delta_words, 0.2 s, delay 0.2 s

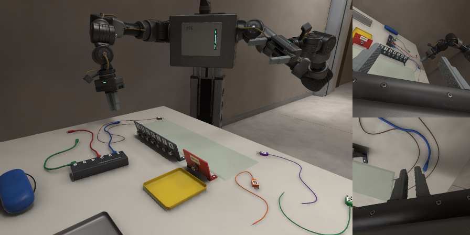R -251 281 897, 15 99 -8, -89 17 43, 14. L 291 57 817, -92 7 -37, -37 -44 82, 110. Base. Camera 363, 0 34 94, 100 0 0

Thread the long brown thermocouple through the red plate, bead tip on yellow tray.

R down 31 near 3 tipaway 5 cw 16 tipleft 6 L right 0 B500500500
